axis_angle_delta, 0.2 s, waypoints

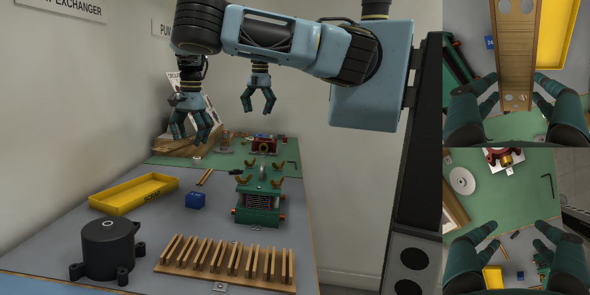R 435 -208 215, 0 0 -100, -100 1 0, 58, tips 18 -37 131, 19 37 131, -19 37 131, -19 -36 131. L 484 156 165, 0 0 -100, 100 -1 0, 52, tips 19 33 131, 19 -35 131, -19 -35 131, -19 34 131. Base. Camera -34 898 374, 47 -84 -25, -87 -49 3

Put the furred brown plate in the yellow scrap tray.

right position: -0.3 0.0 0.1; rotation: 0.05 -0.99 0.15 0.1; gripper: 5.8; thumb: 0.0 0.0 0.0; index: 0.0 0.0 0.0; middle: 0.0 0.0 0.0; ring: 0.0 -0.1 0.0
left position: -0.2 -0.1 0.2; rotation: 0.33 -0.94 0.13 0.2; gripper: 3.8; thumb: 0.0 -1.3 -0.2; index: 0.0 2.1 -0.4; middle: 0.0 2.1 -0.4; ring: 0.0 -2.0 -0.4
base: 1.3 -0.4 -1.4
